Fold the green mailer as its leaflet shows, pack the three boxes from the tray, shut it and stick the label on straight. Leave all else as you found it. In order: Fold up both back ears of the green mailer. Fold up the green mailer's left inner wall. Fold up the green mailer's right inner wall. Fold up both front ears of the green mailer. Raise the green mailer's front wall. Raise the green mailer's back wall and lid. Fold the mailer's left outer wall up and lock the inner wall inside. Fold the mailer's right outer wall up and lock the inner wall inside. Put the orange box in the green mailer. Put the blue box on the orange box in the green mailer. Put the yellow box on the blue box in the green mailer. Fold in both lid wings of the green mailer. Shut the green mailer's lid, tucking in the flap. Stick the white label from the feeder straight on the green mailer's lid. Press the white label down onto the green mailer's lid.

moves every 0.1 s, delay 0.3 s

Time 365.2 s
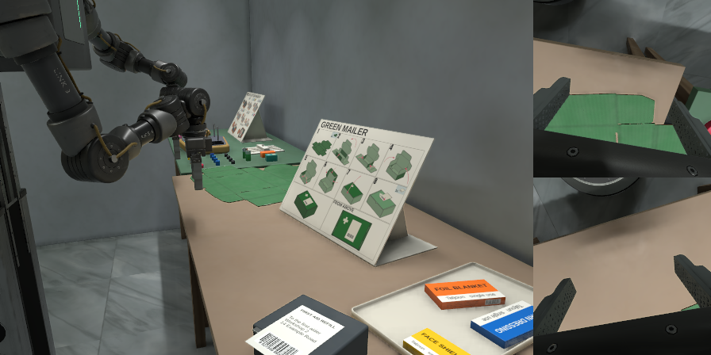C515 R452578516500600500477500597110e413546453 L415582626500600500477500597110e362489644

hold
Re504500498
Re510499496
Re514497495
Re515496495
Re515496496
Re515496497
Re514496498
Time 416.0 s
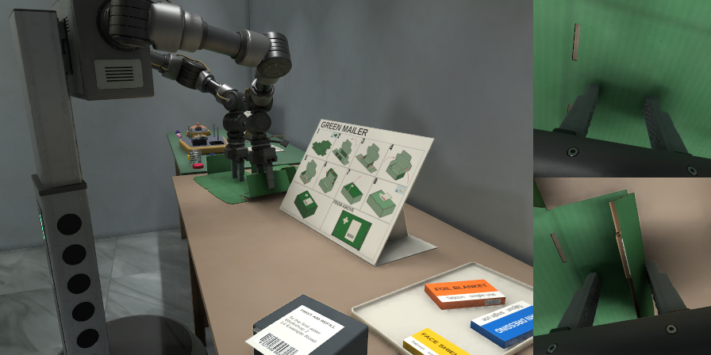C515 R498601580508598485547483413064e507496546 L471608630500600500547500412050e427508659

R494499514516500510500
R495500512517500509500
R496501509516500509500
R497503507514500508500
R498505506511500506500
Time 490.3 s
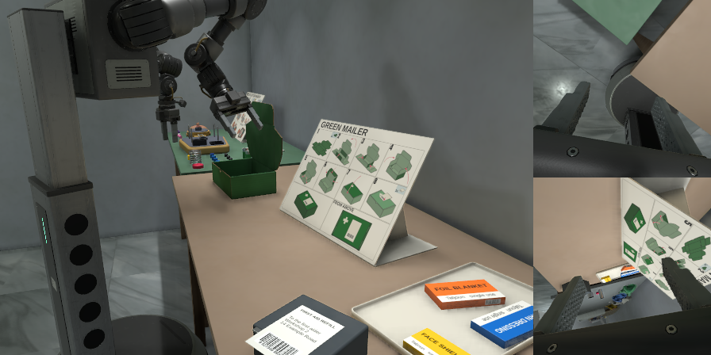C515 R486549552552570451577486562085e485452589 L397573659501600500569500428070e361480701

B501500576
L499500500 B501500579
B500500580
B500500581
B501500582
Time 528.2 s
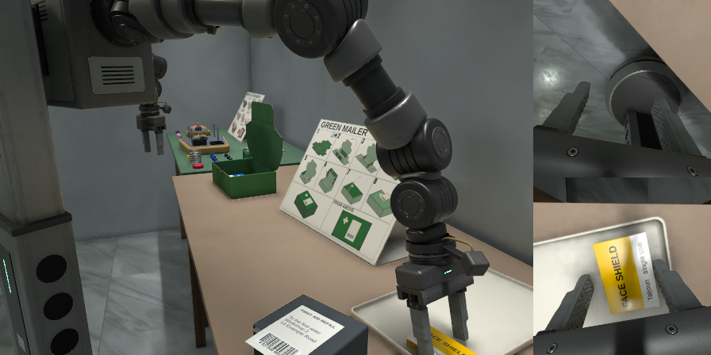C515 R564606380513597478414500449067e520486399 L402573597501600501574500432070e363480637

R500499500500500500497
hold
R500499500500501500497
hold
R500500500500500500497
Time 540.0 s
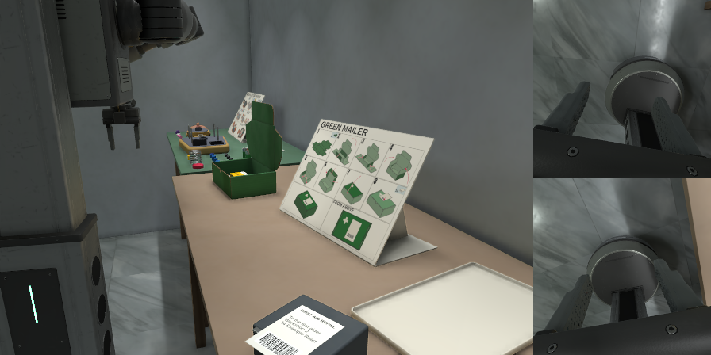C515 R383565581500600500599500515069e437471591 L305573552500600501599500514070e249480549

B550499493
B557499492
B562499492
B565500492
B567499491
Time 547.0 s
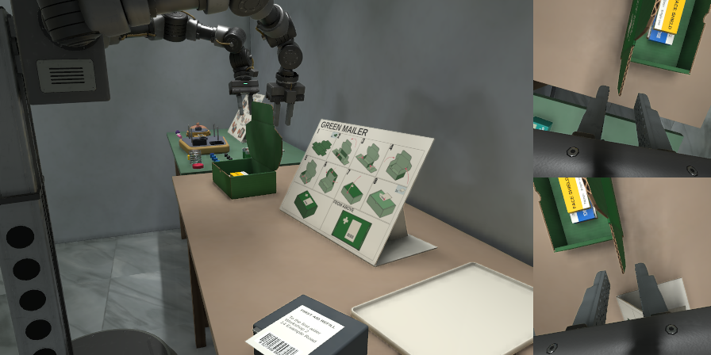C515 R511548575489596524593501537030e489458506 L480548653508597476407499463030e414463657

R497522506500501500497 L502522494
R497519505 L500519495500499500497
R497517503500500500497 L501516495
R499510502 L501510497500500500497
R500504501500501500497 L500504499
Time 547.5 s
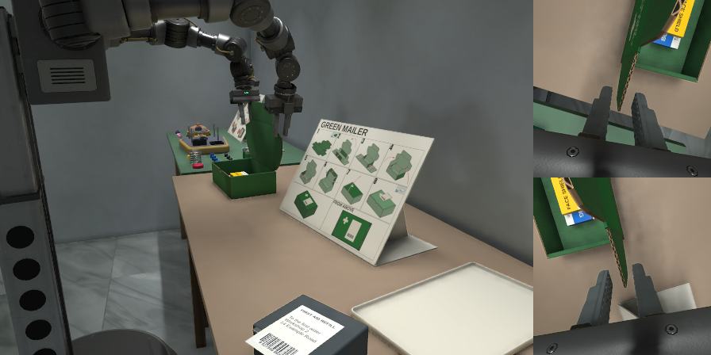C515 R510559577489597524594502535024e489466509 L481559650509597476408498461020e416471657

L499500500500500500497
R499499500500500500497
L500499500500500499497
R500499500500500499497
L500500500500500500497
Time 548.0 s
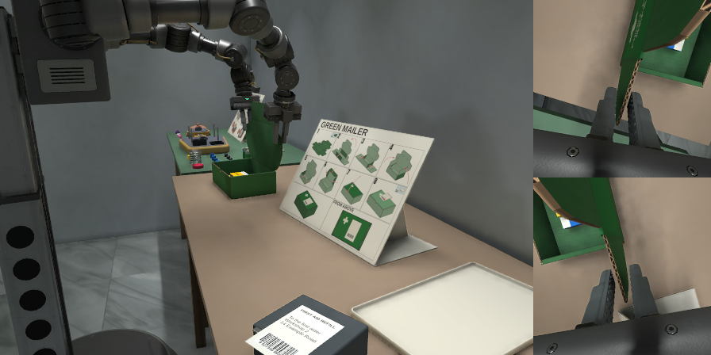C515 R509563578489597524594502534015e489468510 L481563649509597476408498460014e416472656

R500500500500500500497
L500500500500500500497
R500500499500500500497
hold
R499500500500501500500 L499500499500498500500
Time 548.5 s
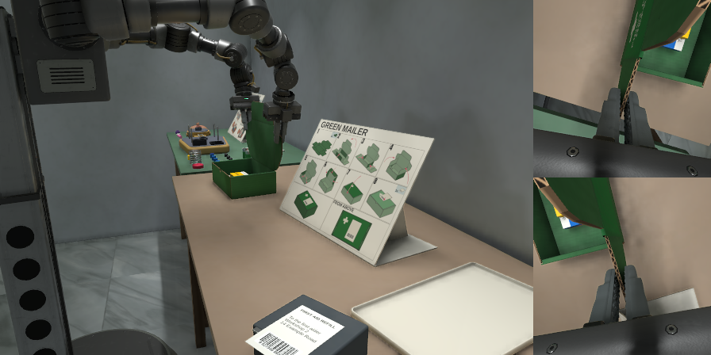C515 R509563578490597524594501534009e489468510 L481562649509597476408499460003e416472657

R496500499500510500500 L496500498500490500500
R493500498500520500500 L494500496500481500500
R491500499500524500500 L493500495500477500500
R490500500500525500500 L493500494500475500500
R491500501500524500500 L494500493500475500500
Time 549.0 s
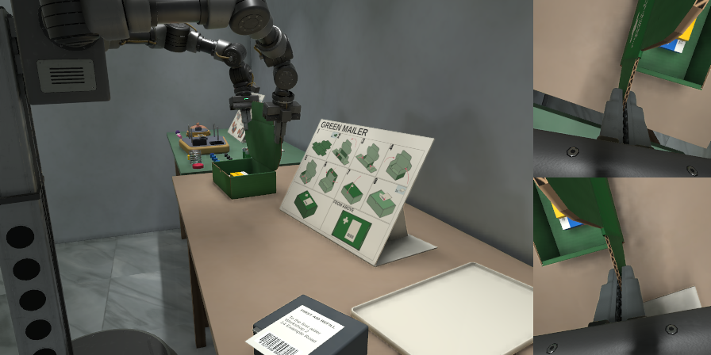C515 R508563577492597525597501525003e490469507 L480562649512597477413499451002e412473660

R491500501500525501500 L494500493500475500500
R490500502500525501500 L495500492500475500500
R491500503500525500500 L495500492499475500500
R491500504499524500500 L496500491499476501500
R491500504499525500500 L497500491500476501500
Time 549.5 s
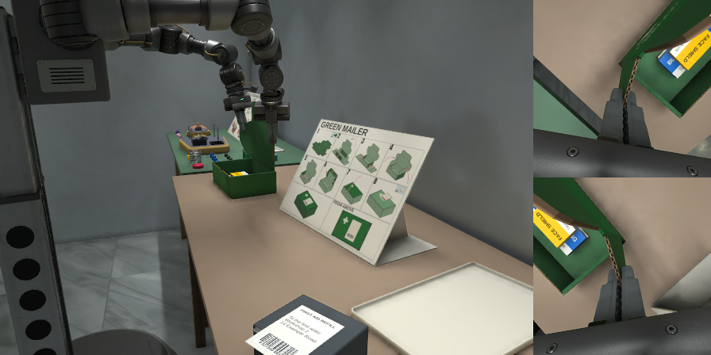C515 R504562577504597525598501479003e491471504 L477562646521597486443500418002e405476667

R492500505500525500500e495500513 L498500491500476500500
R493500506500524500500 L498500490500476500500e506501496
R493500506500524500500 L499500490500475500500
R494500507500525500500 L501500490500475500500
R494501507499524501500 L501501491500476501500
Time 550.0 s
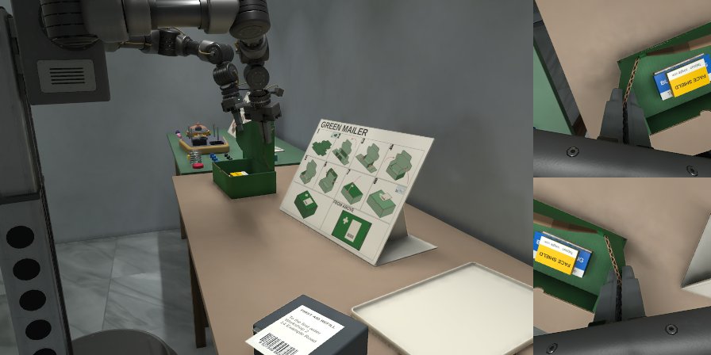C515 R499562579515597520578501438003e489471510 L475562641525597496486500401002e405478667

R495500507500523500500 L501500491500477500500
R493501505501520498500 L499501491500480497500
R491503503502516495500 L495503491501484495500
R487506499504510492500 L490506492503490492500
R485509496505505489500e498503505 L486509493504496489500
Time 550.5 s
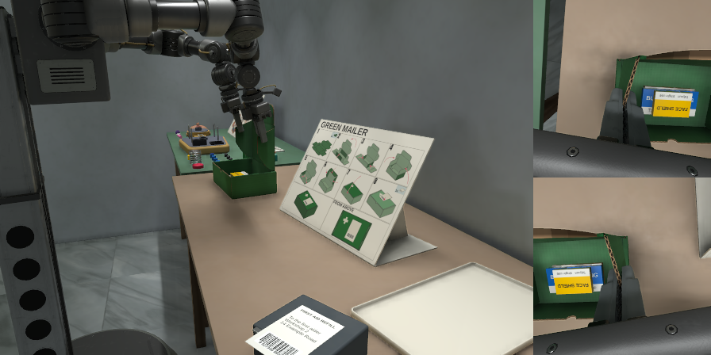C515 R496562583523597511544500410003e485474520 L475562637524597508530500405002e410479663

R484512494505501487500e496501508 L485512494504499487500
R484514494505500486500e493505512 L484514494505500486500
R485516494505500486500e492510516 L485516495505501486500
R486517494506500486500e487512520 L486518495504501487500
R488518494505499486500e482511526 L488519495504500487500
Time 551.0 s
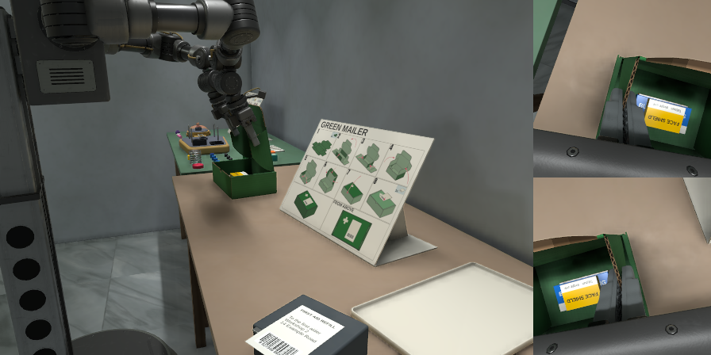C515 R489566582542589516532502405003e482476524 L469566633542589518542499409002e404486667

R489518495505499487500e480514527 L489519495504500488500
R493512498503500492500e486514517 L493513498503500493500
Re496507506 L497506500
R501501499
hold
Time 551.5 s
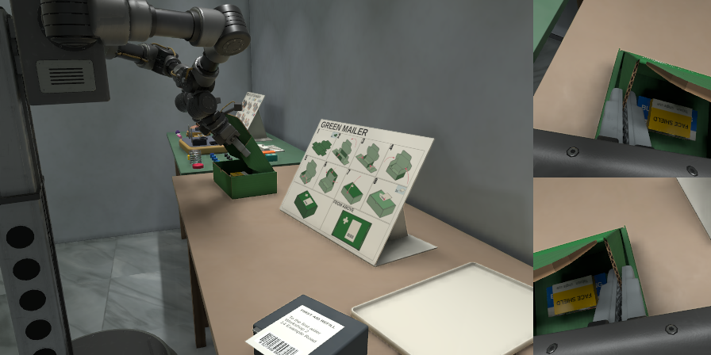C515 R482574579563573525533503406003e474482535 L462574630563573526541497409002e397498669

hold
R500501500500500501517
hold
R500501500500500500500
hold
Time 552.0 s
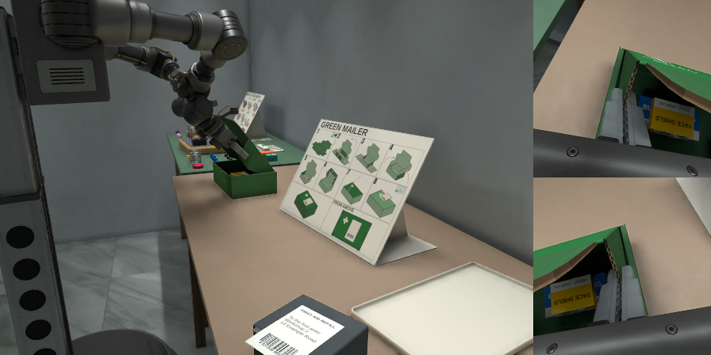C515 R482574579564573525533503406003e474482535 L462574630564573526541497409002e397498670

R499498499
R492488497500500502500e497486503
R485479494500501505509e496469507
R487478487504505509500e504465493
R494483481510509513510e516467477
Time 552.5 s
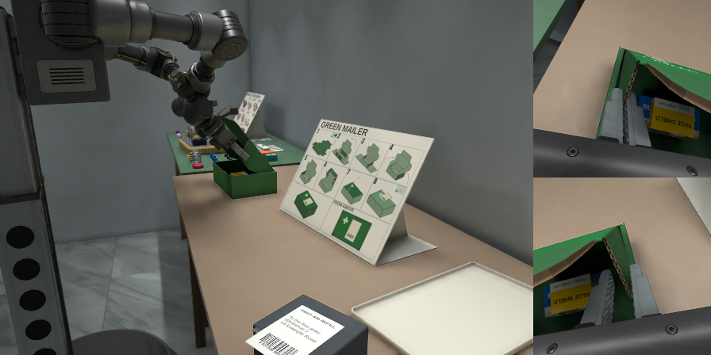C515 R482574578563573525533503406020e474480536 L462574630564573526541497409002e397498670

R502491478516512517500e530481456
R506497479519514519514e537496438
R508500484521515521500e538507427
R507502490521515521513
R507502494521515520500
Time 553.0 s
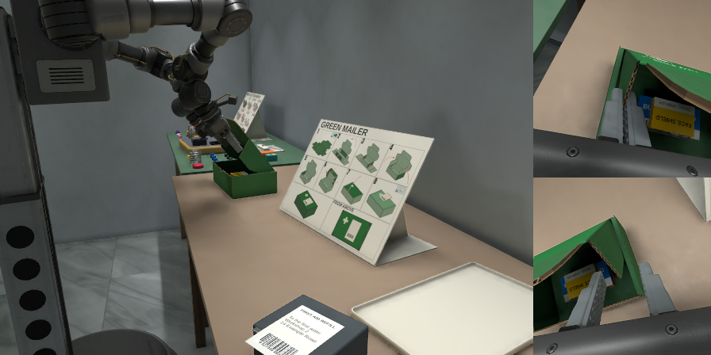C515 R478565570550581531516526405046e484468520 L462574630564573526541497409002e397498670

R506502496521515520511
R506502499521515519500
R506503503522515520505
R504505509522515520500e497536453
R503506513521515519506
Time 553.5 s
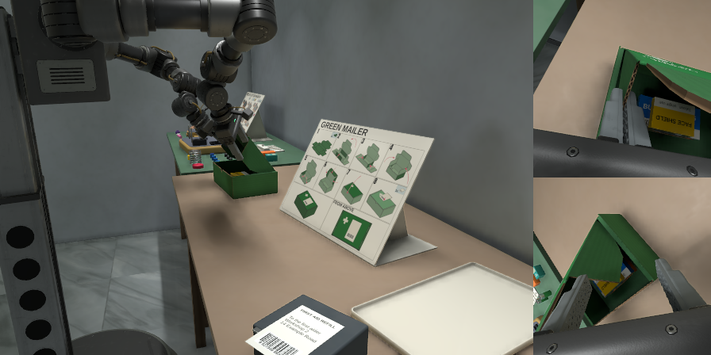C515 R481566566531581551475558423077e495480483 L462574630563573526541497409002e397498670

R502507517520515519500
R503508520519514518500
R504513522514510512500
R505517524508505506497
R505516523504502503496
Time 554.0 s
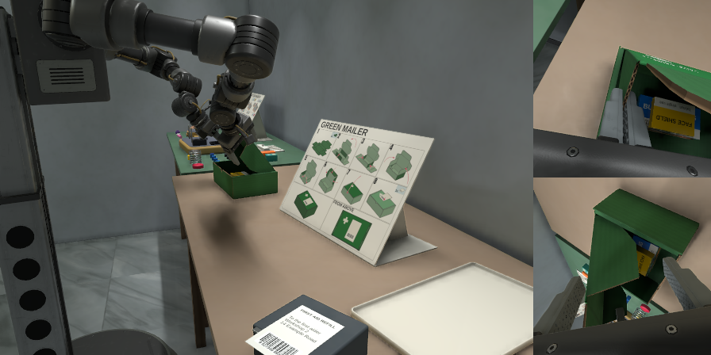C515 R483569572521566572435564460088e492499466 L462574630563573526541497409002e397498670

R505514518
R503508510500500500497e499504512
Re501498506
R500500499500500499497
hold
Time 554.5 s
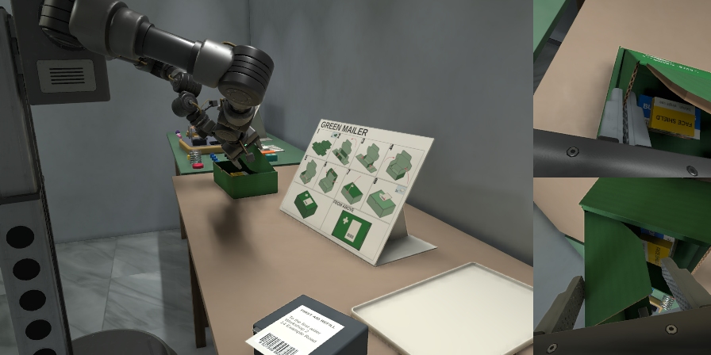C515 R485576583520560577426561472081e490508473 L462574630563573526541498409002e397498669

R500501500500500500497
hold
R500501500499500500497
hold
R499500500500500500497
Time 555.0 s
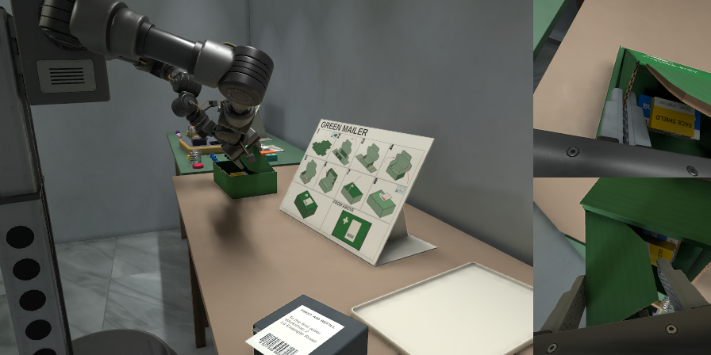C515 R486576583521560577427562472075e490508473 L462574630563573526541497409002e397498670

hold
R500500500500500500497
hold
hold
L500500501500500500518
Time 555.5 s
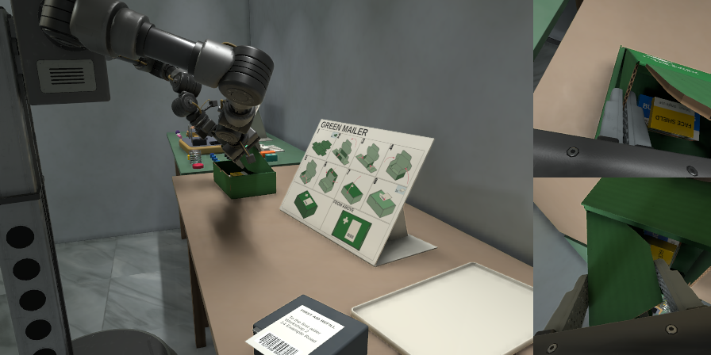C515 R485576583521560577427562472068e490508473 L462574630563573525540497409002e396498670

hold
hold
hold
hold
hold
L499498499
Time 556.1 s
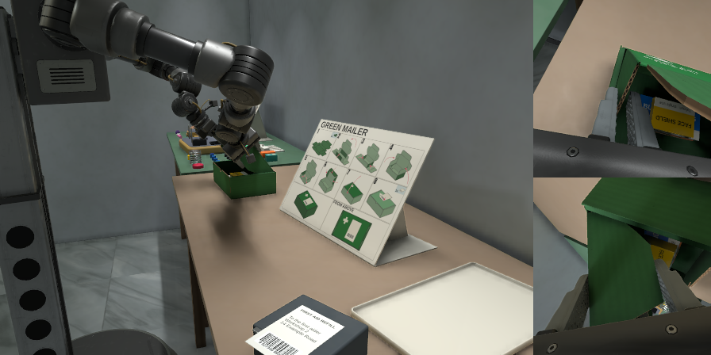C515 R486576583521560577427562472068e490508473 L462574630563573525540497408020e396498670

L491488497498500502500
L482477497496499504504
L477473505490495504500
L477474514483490503506
L481476519477486503500
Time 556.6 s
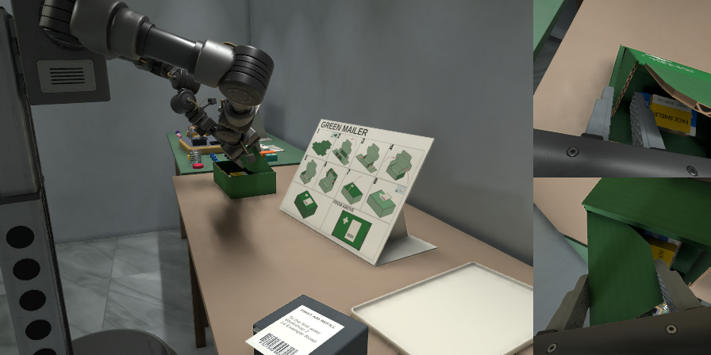C515 R486576583521560577427562471068e490508473 L458569629561575523541495409020e397494670

L487477519474483504500e457477523
L496478513474480507500
L504479506475480510503
L508479503476480511500
L509480502477479511505
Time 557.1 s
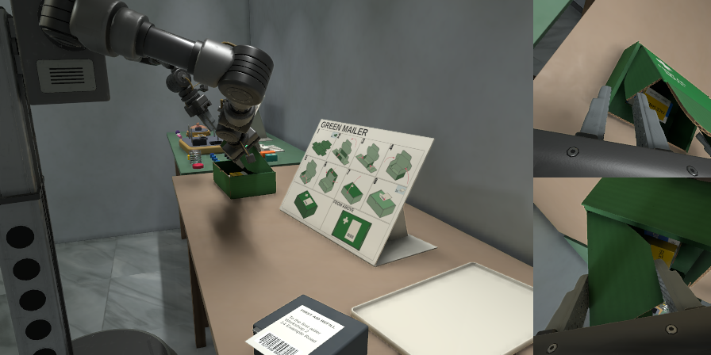C515 R485576584521560577427562471068e490508473 L450557637551586506564466432026e379482681

L511481500477478512500
L514483495479479513508
L518485489482479515500
L521486483484478516504
L522489475488479515500e537490481
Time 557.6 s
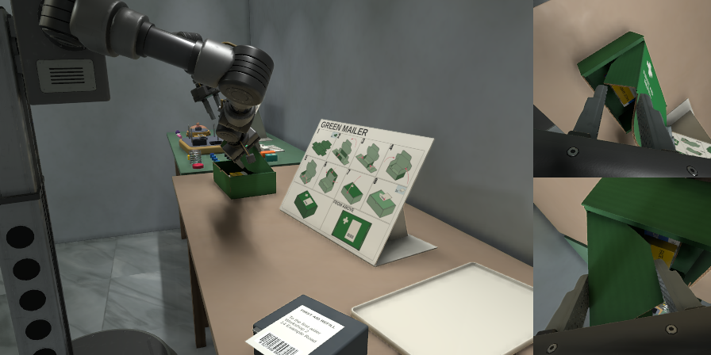C515 R485576583521560577427562471067e490508473 L456546637534593483591463479042e381476681

L521492468492482513503e538483477
L520495461496484511500e540479472
L519497456500486511503e543481466
L519498453501487511500e545486459
L518499454501487510500e540485458
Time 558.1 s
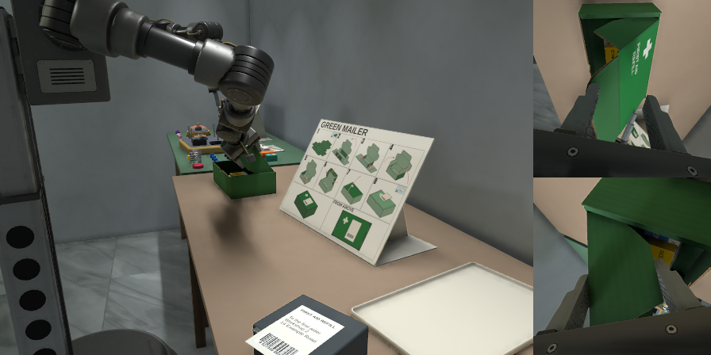C515 R486576583521560577427562471067e490508473 L467541623517595474597488520049e401468669

L511499472501492506500e524488472
L503499491
hold
L499500503500500499500
hold
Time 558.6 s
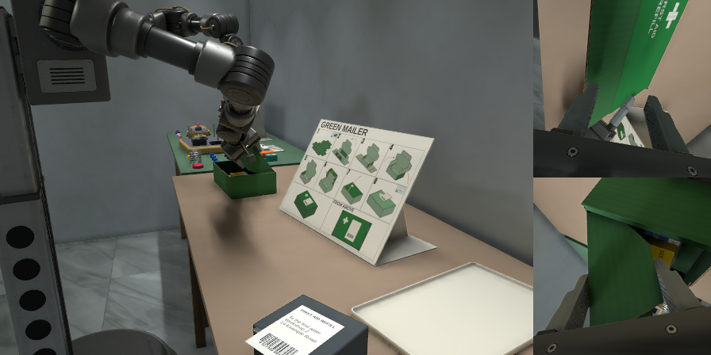C515 R486576583521560577426562472067e490508473 L474540605508597478593501536052e417462653

hold
hold
hold
L499511501500501500500
L498520501
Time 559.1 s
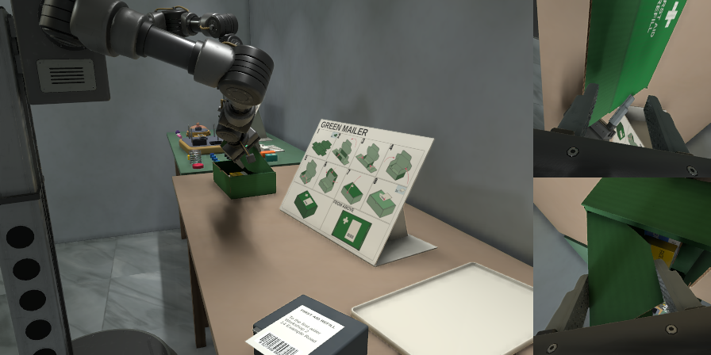C515 R486576583521560577426562471067e490508473 L474540605509597478593500536052e417462654

L495523499500501500500
L491520497
L488520496502500501500
L487521496504500501500
R500499500 L489523496506500501500
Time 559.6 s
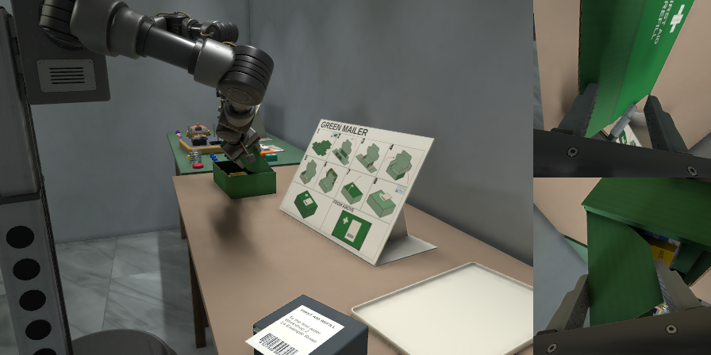C515 R486576583521560577427562471067e490508473 L472548605508597477594500535052e417468655

L491523497507500502500
L496524499508500501500
L502525501509500500500
L508523503509500499500
L512522505509500499500
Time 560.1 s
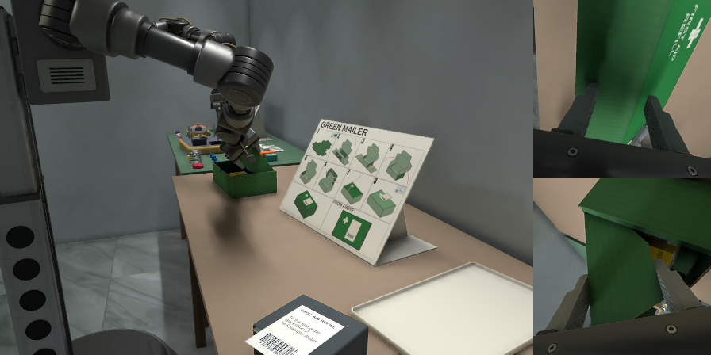C515 R485576583521560577427563471068e490508473 L468559603506599487594499535052e421473651

L515522506508500498500
L516519507506499498497e511506484
L512513506504499497500
L507509504502500497496
hold
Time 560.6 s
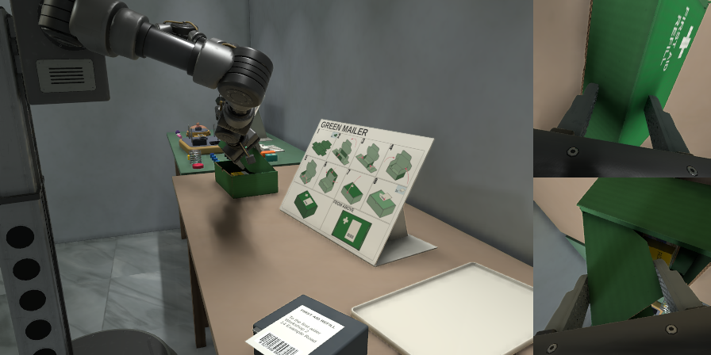C515 R486577583522560577427563472068e490509473 L474568606509600503593491535053e427476642

L501504501500500499497
hold
L500503500500500500497
hold
L500503500500500500497
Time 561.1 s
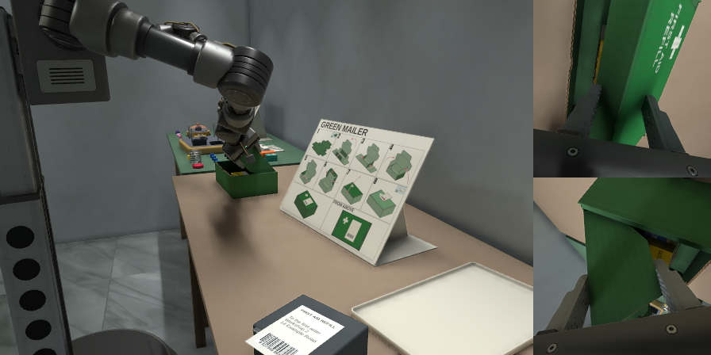C515 R486576583522560577427562472068e490508473 L476570607512599504593487534047e427476641

hold
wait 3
R500500500500500500500 L500500500500500500500
hold
hold
hold
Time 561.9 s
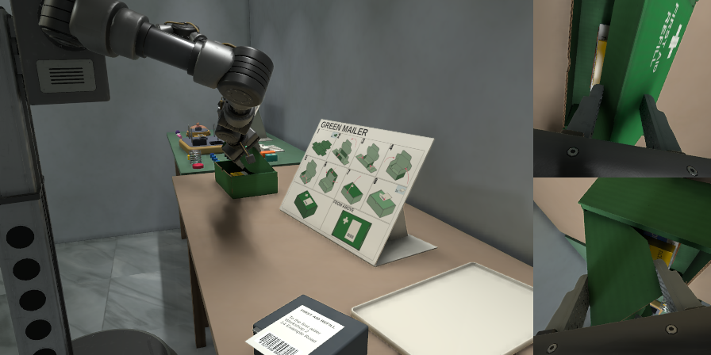C515 R485576583521560577427562472068e490508473 L476570607513599505593486534042e427476641

hold
R500501500500500500521
hold
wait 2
R500499499
R497491490499500502500
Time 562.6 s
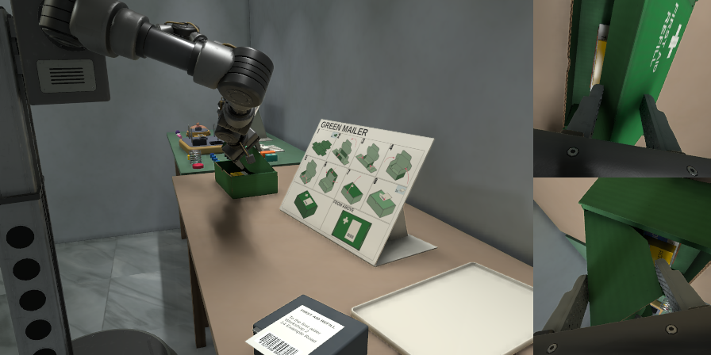C515 R486576583522560577427563472086e490508473 L476569607513599505593486534042e427476641

R494480478499501503497 L500501500
R492474470499501502500 L498507500502500495500
R491474467 L495514499505500488500
R494481478500500501497 L492517498506500484500
R497493492 L491517497506500483500
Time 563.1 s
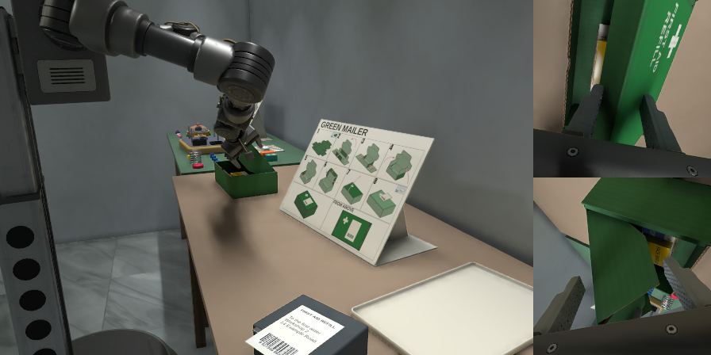C515 R484571577521561576425560472088e491503465 L476570607514599505593485534042e427477642

R499499501500500500497 L492517498506500484500
R501501501 L493518498506500484500
L494517498505500485500
L494516497505500486506
L493512497502500494500
